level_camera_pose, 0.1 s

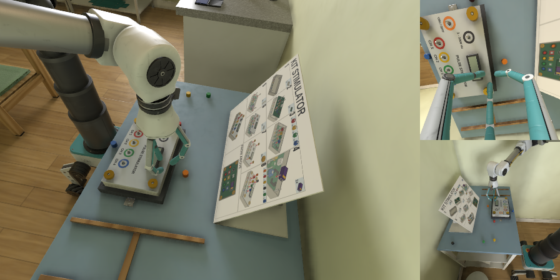R -81 474 293, -1 100 0, 66 1 -75, 26, tips 0 -20 199, 16 10 199, -17 10 199. Base. Camera 557, 6 78 62, 100 -8 0
R480619323499600500566501425026t500500500i500500500m500500500 B500500500

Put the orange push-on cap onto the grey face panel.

R492625326500600500559500420028i501501500m499501500
